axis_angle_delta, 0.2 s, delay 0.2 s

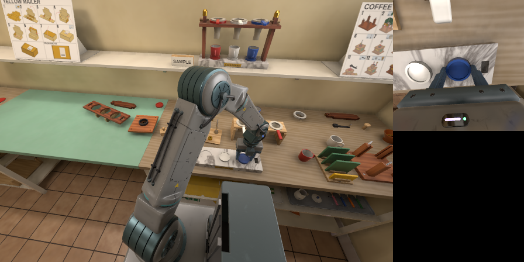R -256 -381 901, 0 1 -100, -100 0 0, 57. Base. Head -83 46. Camera -67 70 1533, 8 -69 -72, -99 -12 0

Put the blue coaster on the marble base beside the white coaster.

position: 0.0 0.0 0.0; rotation: -0.99 -0.16 -0.01 0.5; gripper: 7.0
base: 0.0 0.0 0.0
